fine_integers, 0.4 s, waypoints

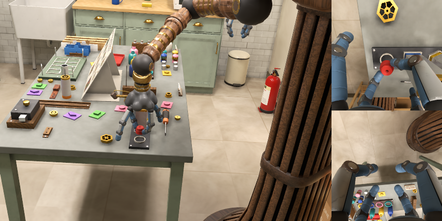R 603 -347 308, 0 0 -100, 0 100 0, 69, tips 0 -45 179, 44 0 179, 0 44 179, -44 0 179. L 375 465 74, 0 0 -100, 99 11 0, 32, tips 0 26 178, 115 0 177, 0 -25 178, -117 0 177. Base. Camera -679 1238 872, 67 -57 -48, -62 -78 6
60342,-34676,30758,-1,-31405,-7,6923,0,-4451,17924,4442,3,17882,-1,4431,17875,-4433,2,17877,37453,46494,7378,-20960,-23356,-1,3171,0,2583,17773,11546,1,17669,35,-2548,17818,-11664,13,17701,0,0,0

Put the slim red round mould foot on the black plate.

60343,-34650,30739,1,-31411,5,6897,0,-4449,17929,4448,2,17907,-1,4496,17905,-4496,2,17906,37379,46451,4756,-20999,-23335,-31,1683,0,1340,17185,11597,1,17667,140,-799,16917,-11658,13,17707,1,0,-1
